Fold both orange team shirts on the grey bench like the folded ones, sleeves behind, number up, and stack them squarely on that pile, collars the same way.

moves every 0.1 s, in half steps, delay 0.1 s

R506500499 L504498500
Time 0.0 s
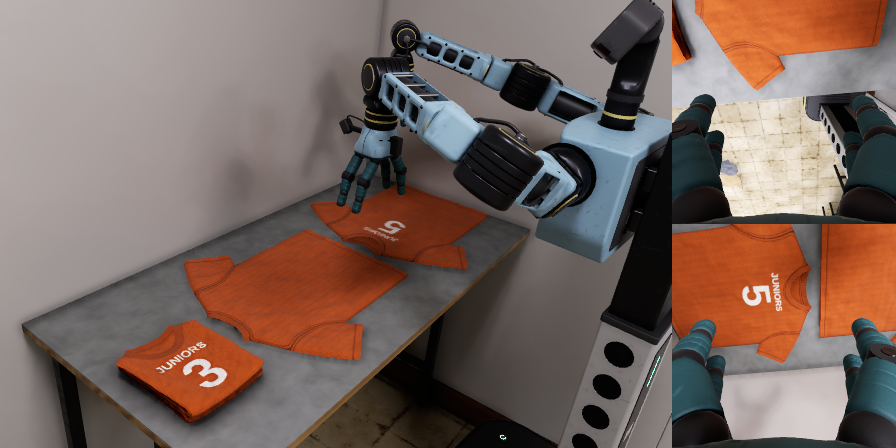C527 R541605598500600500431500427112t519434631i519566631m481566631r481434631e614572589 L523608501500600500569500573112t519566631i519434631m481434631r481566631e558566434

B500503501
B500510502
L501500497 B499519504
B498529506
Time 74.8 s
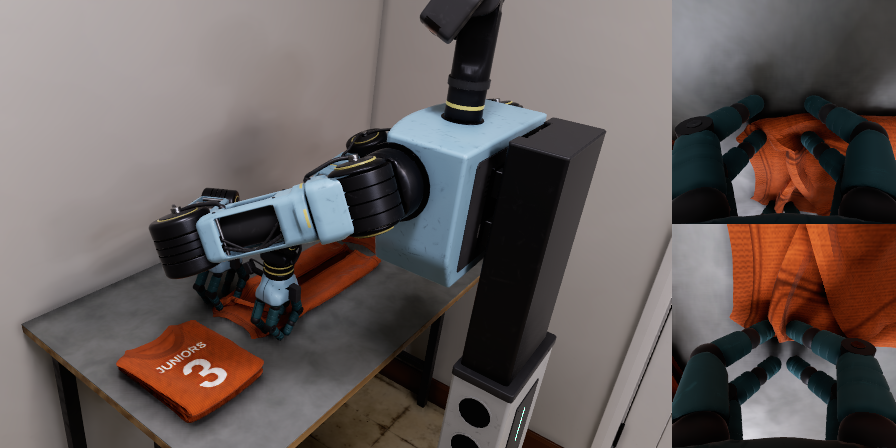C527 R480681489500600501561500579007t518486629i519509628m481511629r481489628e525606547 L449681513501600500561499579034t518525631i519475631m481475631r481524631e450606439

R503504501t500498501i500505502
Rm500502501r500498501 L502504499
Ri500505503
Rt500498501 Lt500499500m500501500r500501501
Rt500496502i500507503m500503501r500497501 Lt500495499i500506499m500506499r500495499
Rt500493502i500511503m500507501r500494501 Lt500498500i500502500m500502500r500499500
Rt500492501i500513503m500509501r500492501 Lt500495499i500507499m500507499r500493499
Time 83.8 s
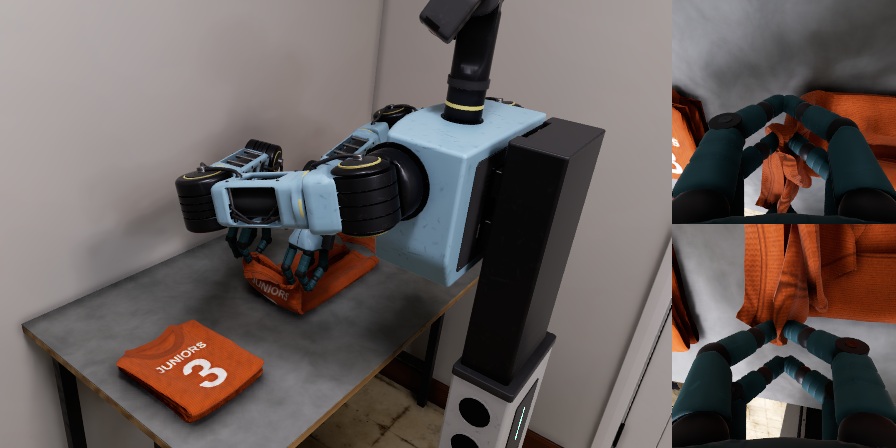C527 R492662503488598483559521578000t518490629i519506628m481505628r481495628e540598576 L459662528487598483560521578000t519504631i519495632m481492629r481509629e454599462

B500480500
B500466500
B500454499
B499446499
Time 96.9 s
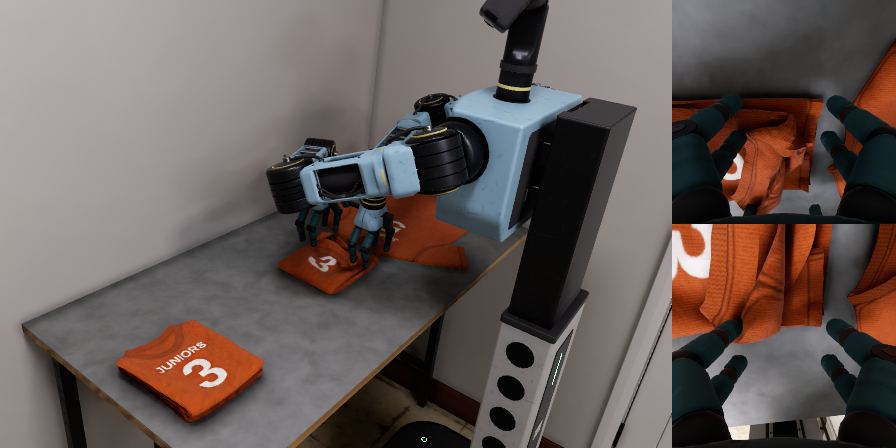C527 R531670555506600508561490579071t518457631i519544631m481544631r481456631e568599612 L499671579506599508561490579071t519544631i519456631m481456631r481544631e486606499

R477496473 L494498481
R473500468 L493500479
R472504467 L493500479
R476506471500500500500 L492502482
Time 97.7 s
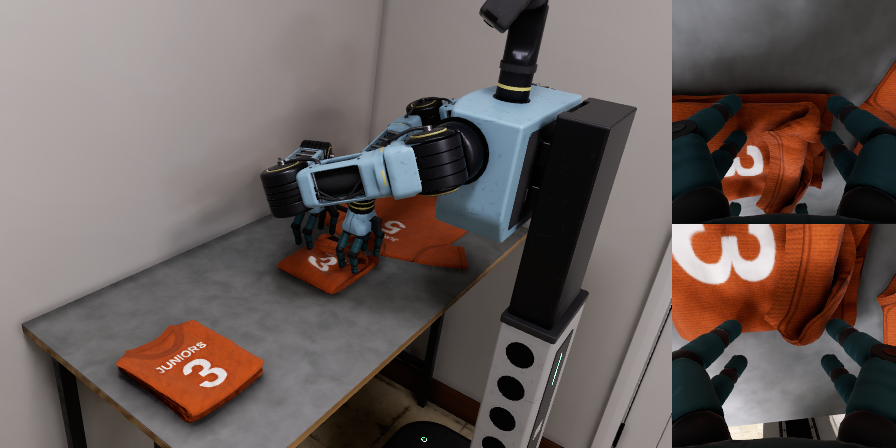C527 R524670547507599508561489579071t518456631i519544631m481544631r481456631e562600604 L497671574506599508561490579071t519544631i519456631m481456631r481544631e484606495

R507516506 L505510502
R512506512 L509502509
R517500519 L512500512
R522498525 L516498517
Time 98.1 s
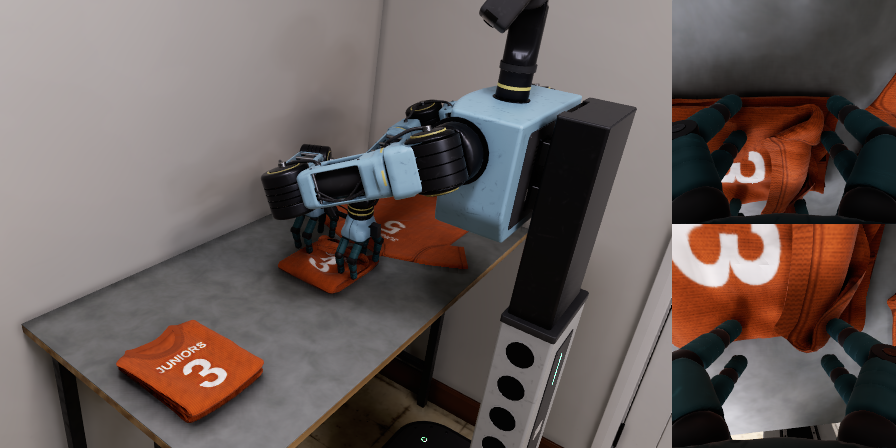C527 R524674548506599508561490579071t518456631i519544631m481544631r481456631e563602604 L497674574506599508561490579071t519544631i519456631m481456631r481544631e485607495

R525498531 L517498519
R527498532 L519496522
R528496533 L520496524
R528496533 L522494525
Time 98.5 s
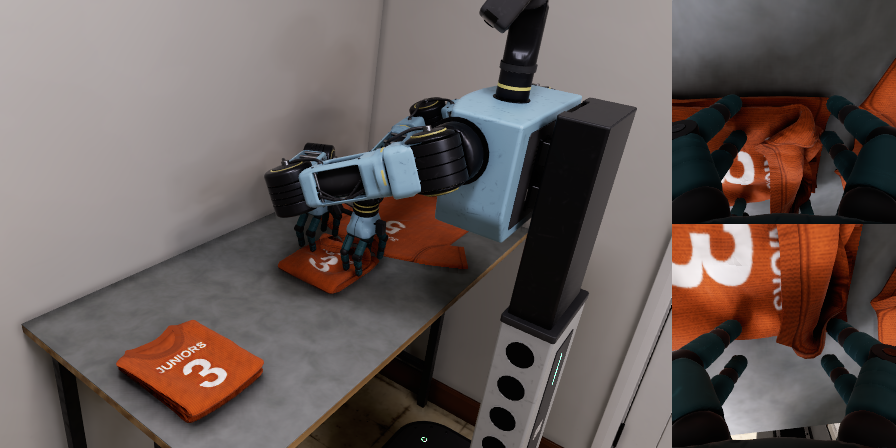C527 R527674552506599508561490579071t518456631i519544631m481544631r481456631e566601609 L499674577506600508561490579071t519544631i519456631m481456631r481544631e486607498

R528494533 L522494525
R527492532 L523492527
R527492532 L524490529
R527492532 L525490531
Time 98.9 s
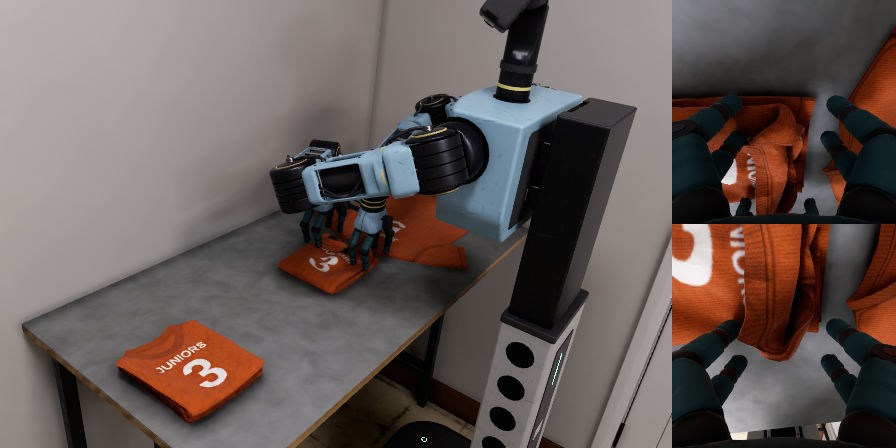C527 R531673557506600508561490579071t518456631i519544631m481544631r481456631e570600614 L503673582506600508561490579071t519544631i519456631m481456631r481544631e488607502

R527492532 L525492531
R529494531 L525494531
R529496531 L526496530
R531498534 L527496532
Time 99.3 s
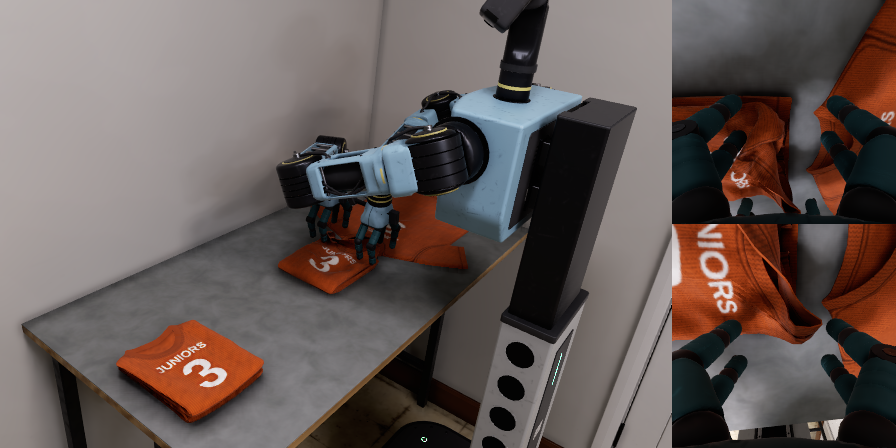C527 R535672563506600508561490579071t518456631i519544631m481544631r481456631e575598619 L506672587506600508561490579071t519544631i519456631m481456631r481544631e491606508

R532498536 L527498532
R532498538e534484527 L529498535
R532500538 L529500535
R531500534 L527500532
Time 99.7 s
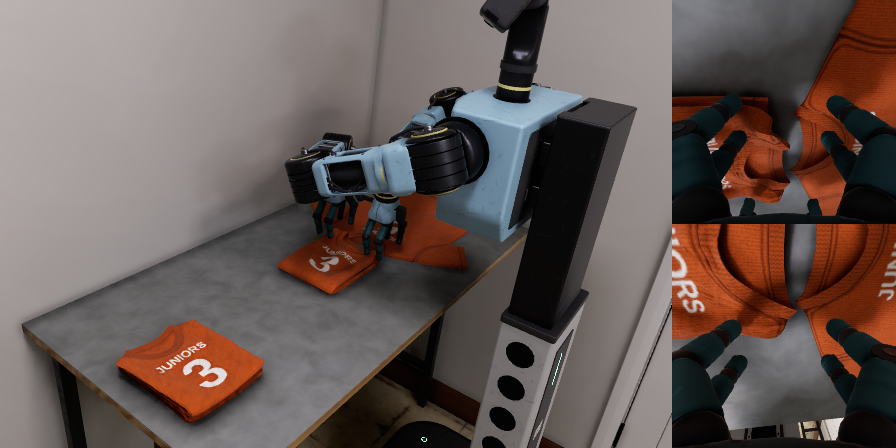C527 R540671568506600508561490579071t518456631i519544631m481544631r481456631e580597623 L510671592506600508561490579071t519544631i519456631m481456631r481544631e494606513

R527500532 L524500529
R522498525 L519498522
R517496519 L514496518
R514488511 L510486513
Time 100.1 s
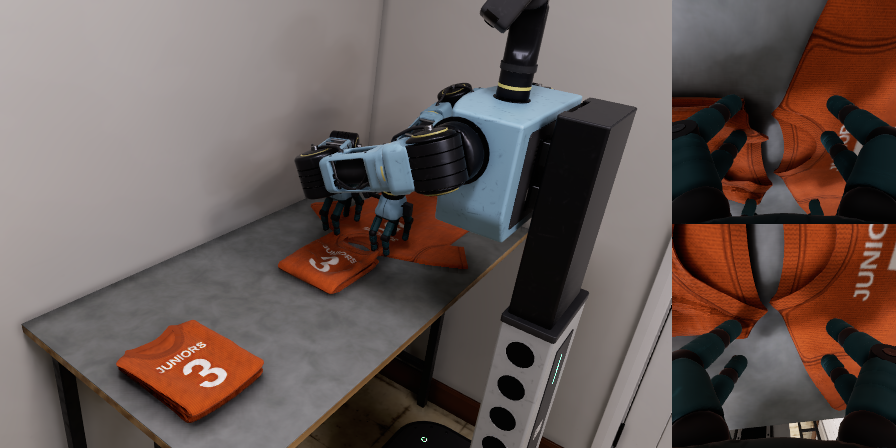C527 R545671574506600508561490579071t518456631i519544631m481544631r481456631e586595627 L514672597506600508561490579071t519544631i519456631m481456631r481544631e499606518

R510478507 L504476509
R508468503 L502466505
R506462499 L502462504
R505464498 L501464502
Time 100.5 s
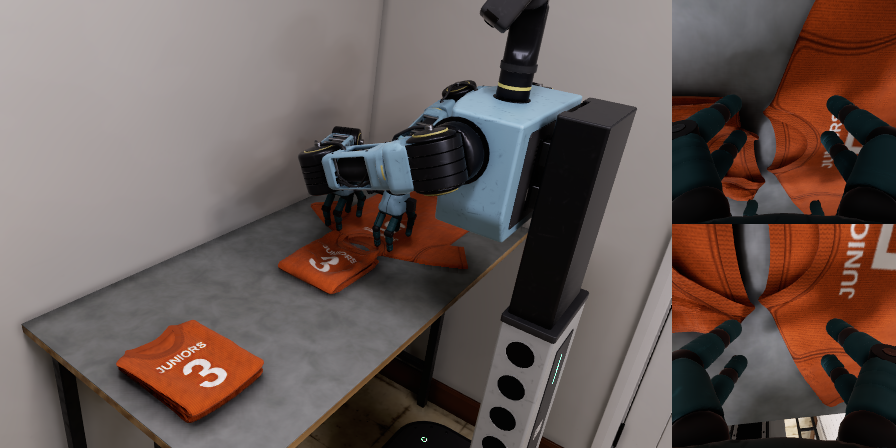C527 R546669576506600508561490579071t518456631i519544631m481544631r481456631e589593629 L515669599506600508561490579071t519544631i519456631m481456631r481544631e500605520

R504472498 L500470500
R504482498
L500490500502500499500
R501496497
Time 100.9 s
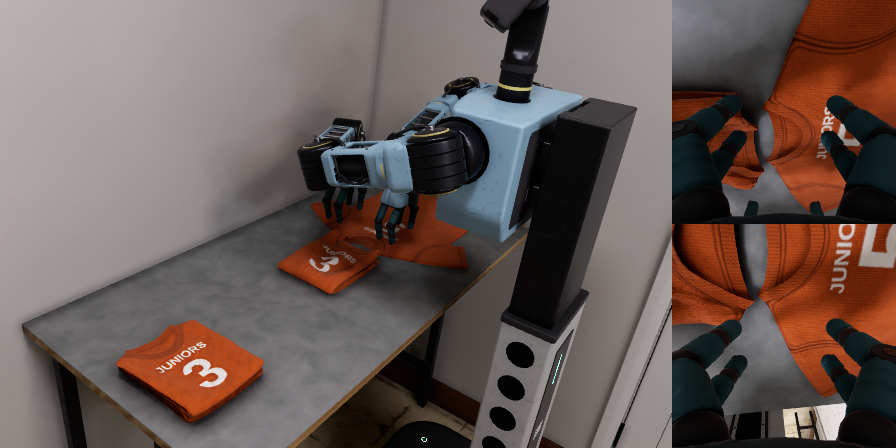C527 R547664576506599508561490579071t518456631i519544631m481544631r481456631e589591630 L515664600506600508561490579071t519544631i519456631m481456631r481544631e499602520

L501498497
hold
hold
hold
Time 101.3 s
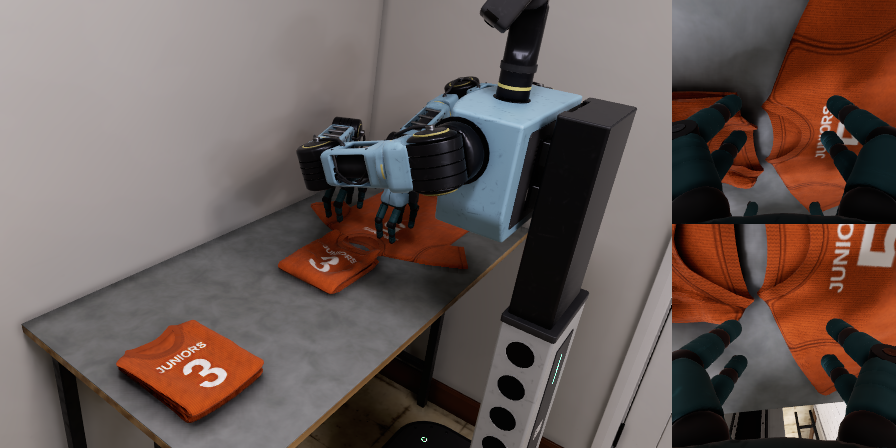C527 R547664576506599508561490579071t518456631i519544631m481544631r481456631e589591630 L515664600506599509561489579071t519544631i519456631m481456631r481544631e499602520

hold
hold
R498498496 L500498496
hold
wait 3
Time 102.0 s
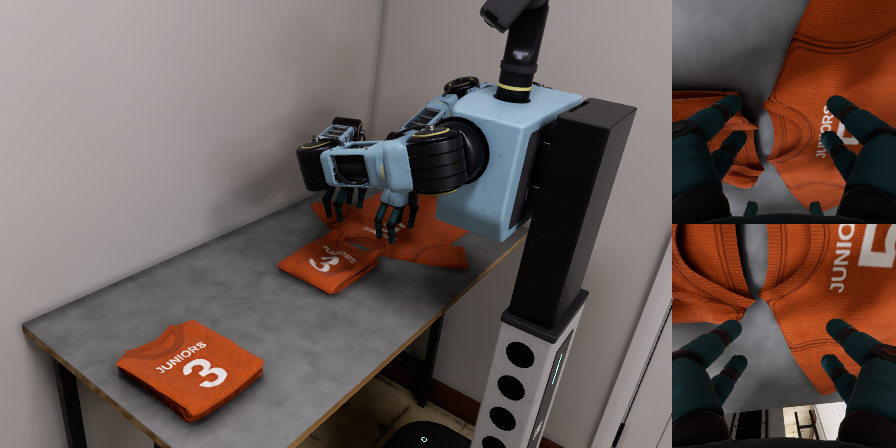C527 R547664576506599508561490579071t518456631i519544631m481544631r481456631e589591629 L515664600506599509561489579071t519544631i519456631m481456631r481544631e498602520

R502498495501504502500 L498498496498496501500
R501496493501510502500i500499500m500499500r500501500 L496496495497490499500t500499500i500501500m500501500
R499494487502518504500t500504500i500493500m500493500r500507500 L493494494495482498500t500495500i500507500m500506500r500494500
R498494486502524505500t500503500i500497500m500497500r500503500 L490492491495476498500t500497500i500502500m500503500r500497500
R496492482501530508500t500506500i500491500m500491500r500509500 L486492489492470497500t500494500i500508500m500508500r500492500
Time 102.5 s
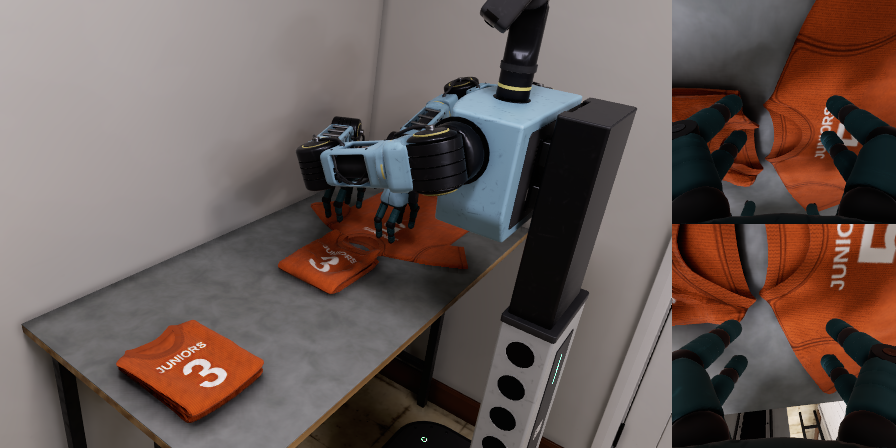C527 R547663575506600508564490576070t518457631i519543631m481543631r481457631e589591629 L515663600506600508557490582069t519543631i519458631m481457631r481543631e498602520

R497492479501536508500t501500500i500499500m500499500r500501500 L485492485492464497500t500499500i500501500m500501500r500499500
R497492477502540510500t500501500 L485492485492460497500
R496494476502540510500t500501500i500501500m500501500r500499500 L485492485492460497500t500499500i500501500m500501500r500499500
R494494476500540511500 L485492485489460496500t500499500i500499500m500501500r500499500
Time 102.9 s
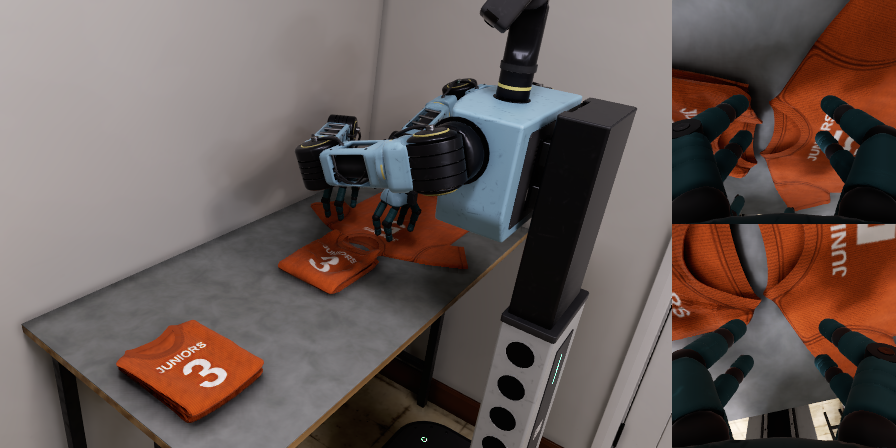C527 R546662572503600508577493563061t519460631i519538631m481538631r481462631e588592629 L512662598507600505541493591061t519539631i519462631m481461631r481539632e498602520

R492494477500540511500t500500499 L485494485489460496500i500501500m500501500r500500499
R491496480500542511500t500504499i500493499m500493499r500507499 L485494485489458496500t500496499i500506499m500506499r500494499
R491496480502542510500t500503500i500497500m500497500r500503500 L486496484489458496500t500497500i500502500m500503500r500497500
R491498480502540510500t500507500i500491499m500491499r500509499 L486496484491458495500t500494499i500509499m500509499r500491499
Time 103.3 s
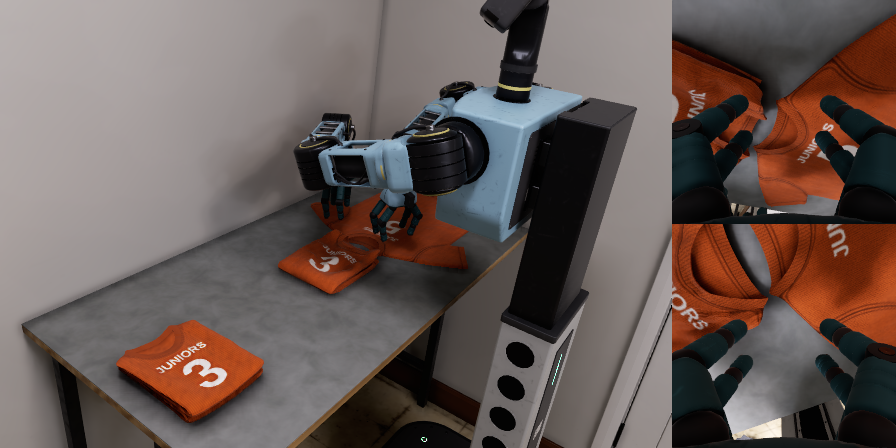C527 R545661569499600509590497544060t519462631i519537631m481538631r481462631e586594627 L510661596509600501520498598059t519538631i519463631m481463631r481538631e497602519

R489498481502540510500t500501500i500499500m500499500r500501500 L486498482491460495500t500499500i500501500m500501500r500499500
R487498482500540511500i500501500m500501500r500499500 L487498482490460498500
R487500482499542512500t500500501i500502500m500502500r500498500 L487500482489460500500t500500501r500501501e500508496
R486500482498542510500t500501500 L489500481489458500500r500501500
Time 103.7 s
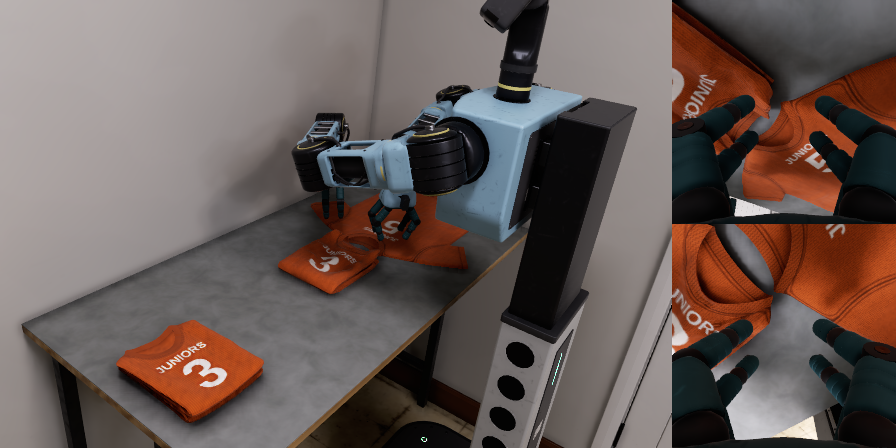C527 R543661566496599510597502523051t519466631i519533631m481533631r481467631e583596625 L507661593511599498497503600051t519534630i519467631m481467631r481533631e496602518

R486502482496540511500t500501500i500499500m500499500r500501500 L488502479489458500500i500501500m500501500r500499500
R483502481496540511500t500504499i500493499m500493499r500507499 L488502477489460500500t500496499i500507499m500507499r500493499
R483504481496540511500t500501500i500499500m500499500r500501500 L487504475489460500500t500499500i500501500m500501500r500499500
R483504481498542510500t500504500i500494500m500494500r500506500e485510487 L489504474489460500500t500496500i500505500m500505500r500494500
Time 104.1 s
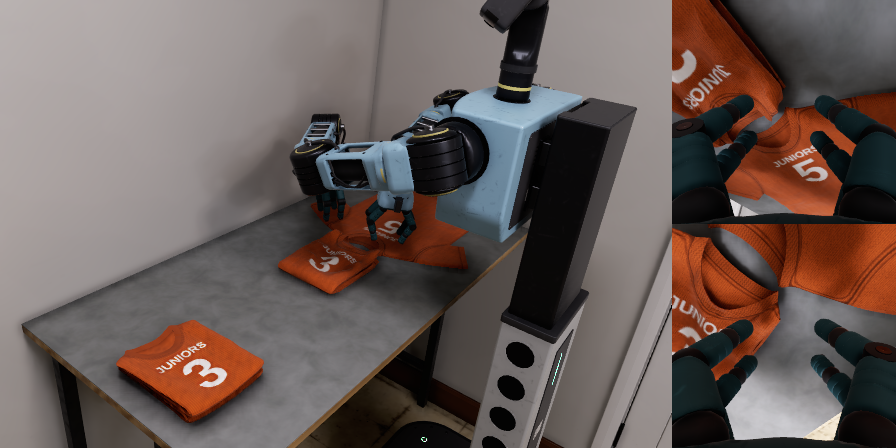C527 R541661564493599510600507503051t519466631i519534631m481534631r481466631e582598624 L506661591512599495477508597051t519534631i519467631m481467631r481533631e496603517

R481506482498542510500t500501500i500499500m500499500r500501500 L491506475490460502500t500499500i500501500m500501500r500499500
R481508482496540511500i500501501m500501501r500499501 L491506475490458502500i500499500m500499500r500501500
R482508484496540511500i500501500m500501500r500499500 L494508476490458502500i500499500m500499500r500501500
R484510488496540511500 L495510478489458500500
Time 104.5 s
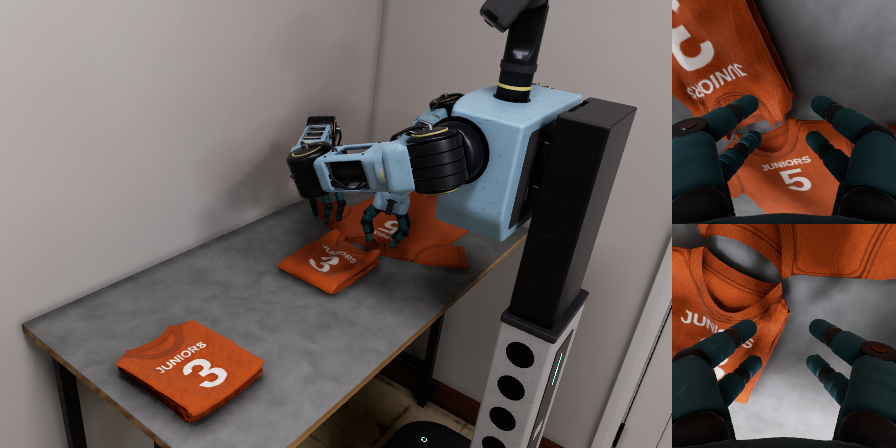C527 R537662561489599510597513477044t519469631i519529631m481529631r481471631e580601621 L503662587513599492453513587044t519530631i519471631m481470631r481529631e495604515

R486510489496542511500i500499500m500499500r500501500 L497510479489460500500r500499500
R487512490496542511500t500504500i500494499m500494499r500506499 L498512481489460500500t500496500i500506500m500506500r500494500
R490512491496540511500t500500501i500500501m500500501r500500501 L501512482489460500500t500500501i500500501m500500501r500500501
R491518495498534510500t500504500i500494499m500494499r500506499 L504518485491466500500t500496499i500506499m500506499r500494499
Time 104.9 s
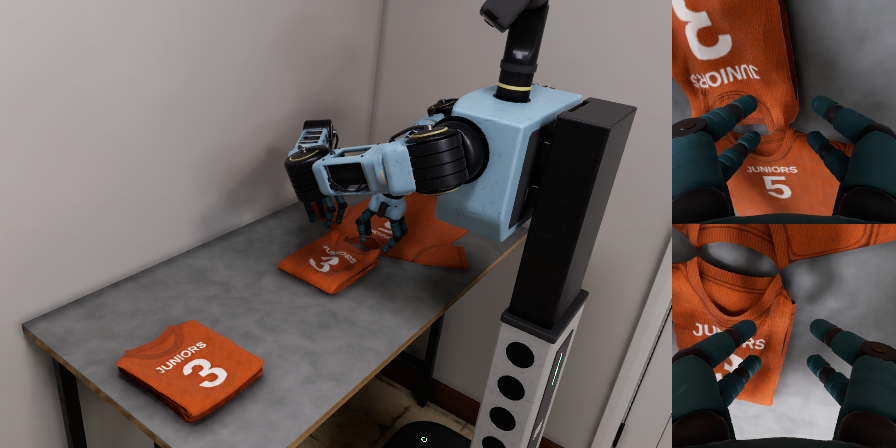C527 R534664559486598511588517456043t519470631i519529631m481529631r481471631e579604620 L503664584515598489435518574043t519530631i519470631m481470631r481529631e494605513

R493522499499528507500t500500501i500502500m500502500r500498500 L506522489492472501500t500501500i500499500m500499500r500502500
R494532501i500501500m500501500r500499500 L507532490i500499500m500499500
R495538502t500499500 L508538492t500501501
R495538504 L508538494
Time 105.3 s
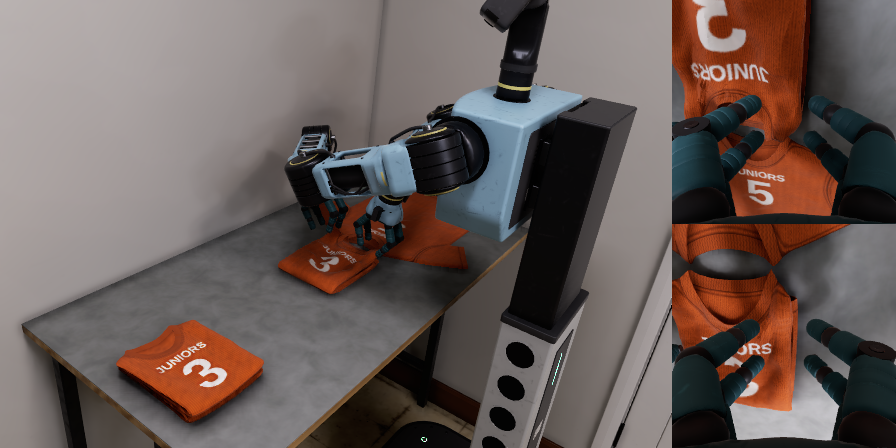C527 R533667559484598512579520441040t519472631i519527631m481527631r481472631e579607618 L503668582516598487423521561040t519529631i519473631m481473631r481527631e494607512

R499532503 L508532494
R498520501
R500510500
L501502497
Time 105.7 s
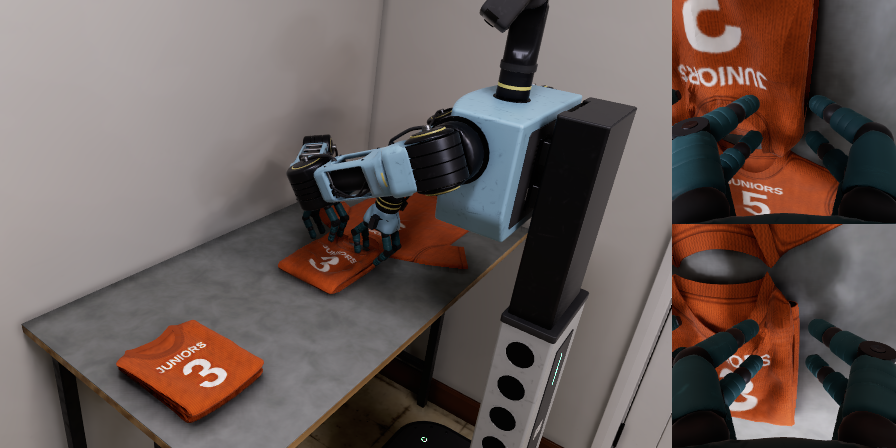C527 R532673560484598513578520441041t519471631i519528631m481528631r481472631e580609617 L504673581516598487423521560041t519529631i519471631m481471631r481529631e495609512

hold
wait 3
R501502497 L502502499
R501504497 L502506499
R499510498 L501512497
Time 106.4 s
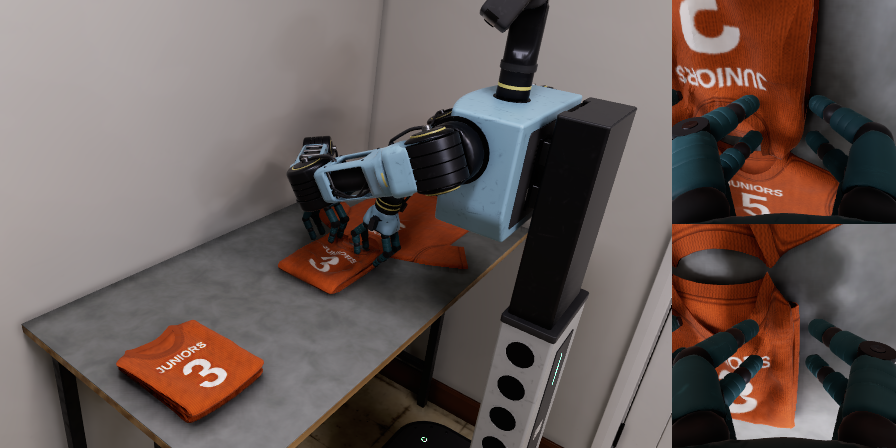C527 R532674560484598512578520441041t519471631i519528631m481528631r481472631e580609617 L504673581516598487423521560041t519529631i519471631m481471631r481529631e496609512

R500514500501500502500 L501514497502498499500
R500518500 L501518497
R499518498 L501518497
R499516498 L501516497
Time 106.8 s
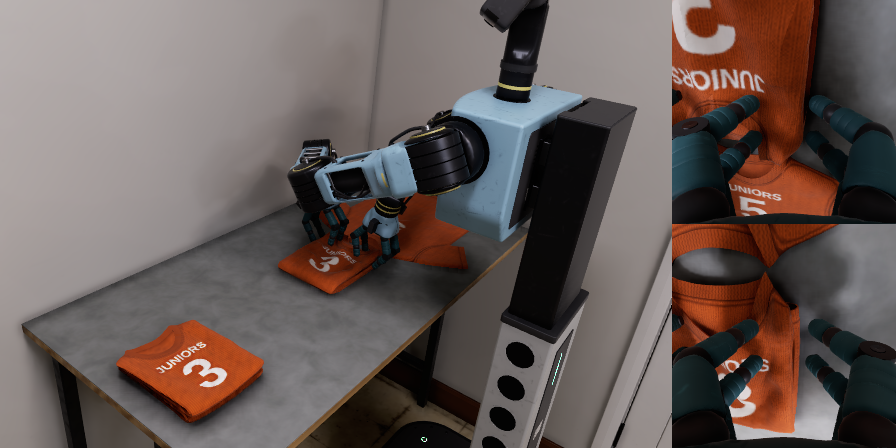C527 R532676560484598513578521441041t519471631i519528631m481528631r481472631e580610617 L504676581517598487422521559041t519529631i519471631m481471631r481529631e496610512

R499512498 L500512500
hold
L502502499
hold
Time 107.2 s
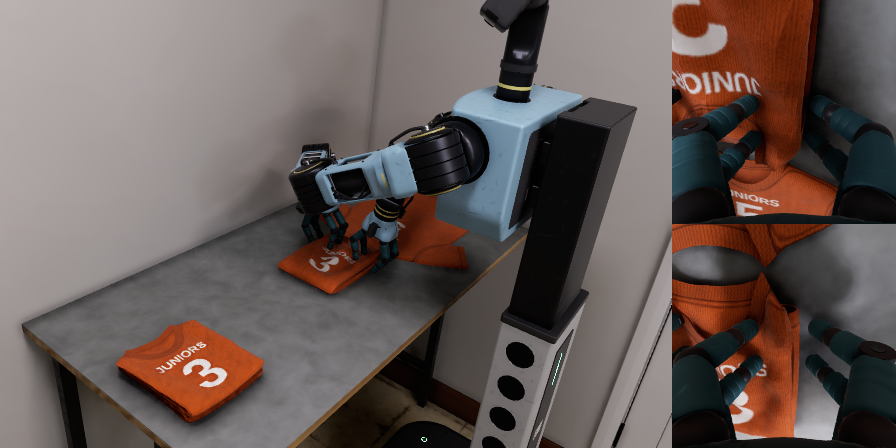C527 R531678560484598513578521441041t519471631i519528631m481528631r481472631e580611616 L504678581517598488422521559041t519529631i519471631m481471631r481529631e497611512

hold
hold
R502500499498502501500
L501500497
hold
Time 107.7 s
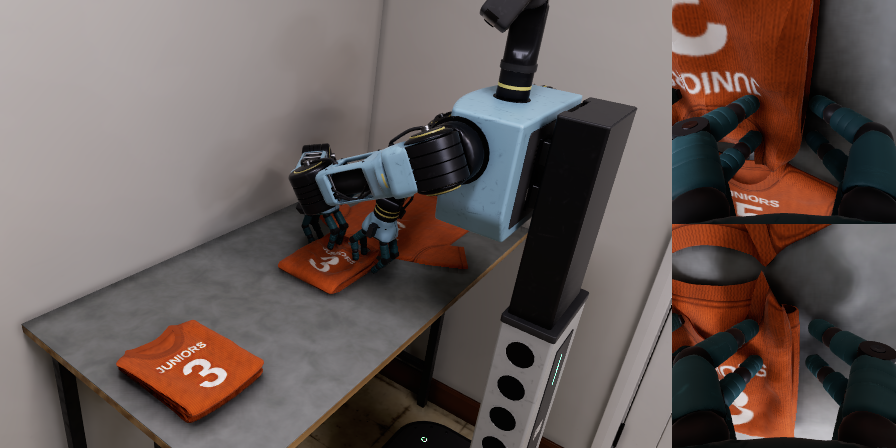C527 R531678560483598512577521440041t519471631i519528631m481528631r481472631e580611617 L504678581517598488422521559041t519529631i519471631m481471631r481529631e497611512

R500502500 L501502497
hold
R500504500 L502504499
L504504498
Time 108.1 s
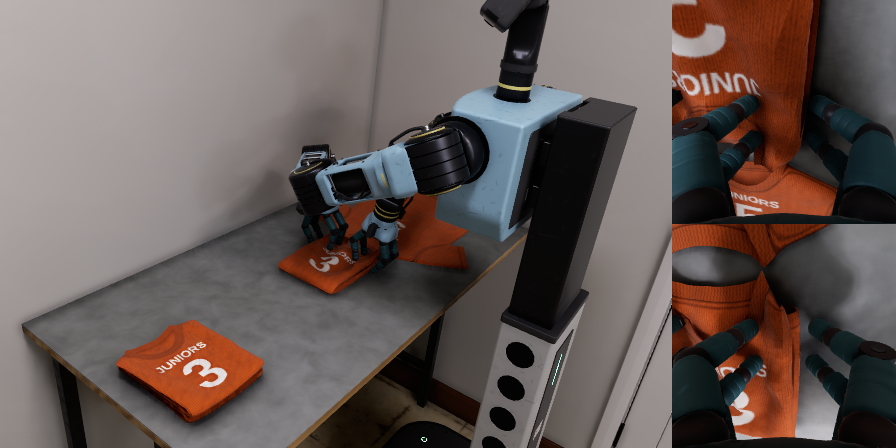C527 R531678560483598512577521440041t519471631i519528631m481528631r481472631e580611617 L504679581517598488422521559041t519529631i519471631m481471631r481529631e497611512

hold
R501502497 L503504497
R501502497
R501504497 L501504497
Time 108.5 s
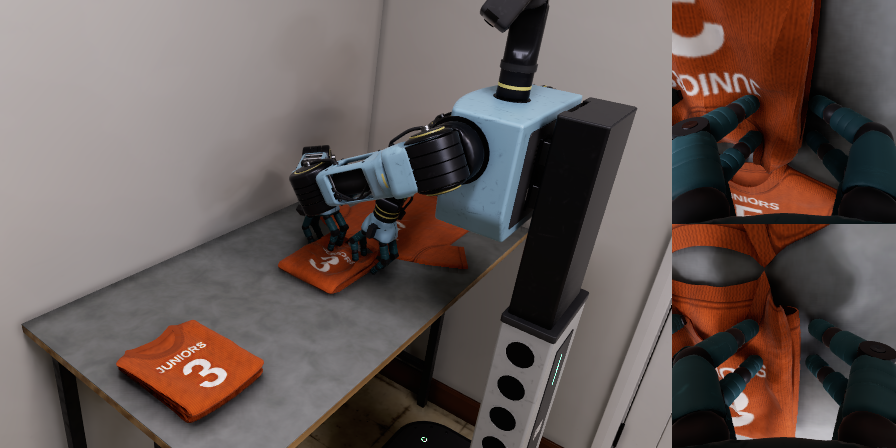C527 R531679560483598512577521440041t519471631i519528631m481528631r481472631e581612617 L504679581517598488422521559041t519529631i519471631m481471631r481529631e497612512

hold
R500502500
R500502500
hold
L501502497
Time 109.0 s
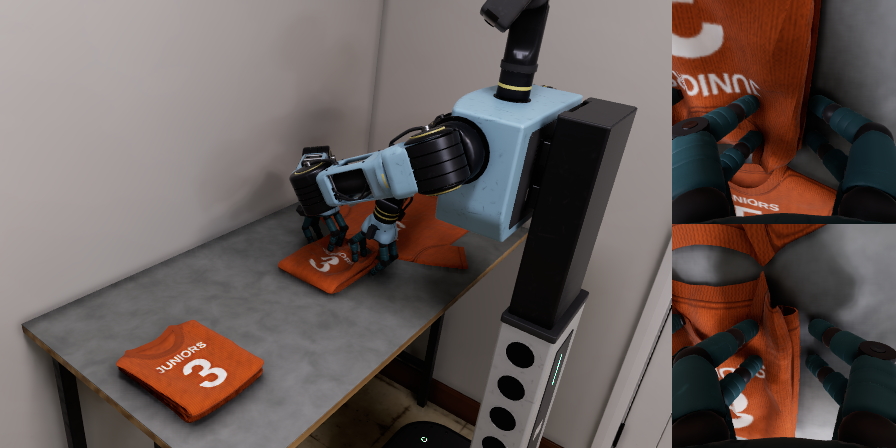C527 R531680560483598512577521440041t519471631i519528631m481528631r481472631e580612616 L504680581517598488422521559041t519528631i519471631m481471631r481529631e497612512

hold
Lt500501499i500499500
Rr500499500
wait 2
R502502499 Lt500500501
L503502497
Rr500499501
R500502500503500501500t500503499i500496499m500496499r500504499 L503504497499500498500t500497499i500505499m500505499r500495499
R498502501503500503500t500508498i500488497m500488497r500512497 L503504497498500496500t500490497i500516496m500516496r500484496
R498502501504500505500t500516496i500477493m500477493r500523493 L503502497496500495500t500482495i500527491m500527491r500473491
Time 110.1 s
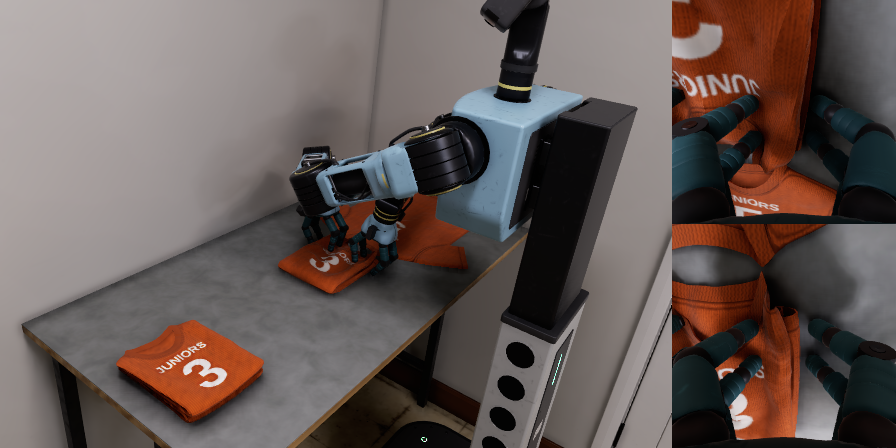C527 R531680560483598512577521440040t519471631i519528631m481528631r481471631e581612616 L504680581517598488422521559042t519529631i519471631m481472631r481529631e497612512

R498502501504500505500t500522492i500468486m500467486r500533486 L503502497495500494500t500474490i500538481m500538481r500462481
R498502501505498506500t500521492i500471486m500471486r500530486 L503500497495500494500t500479492i500531484m500531484r500470485
R500502500505498506500t500512496i500485494m500485494r500518493 L505500496496500495500t500489497i500516494m500518492r500484493
R500502500t500506500i500495500m500494499r500511497 L505502496496500495500t500493499i500512496m500516494r500486495
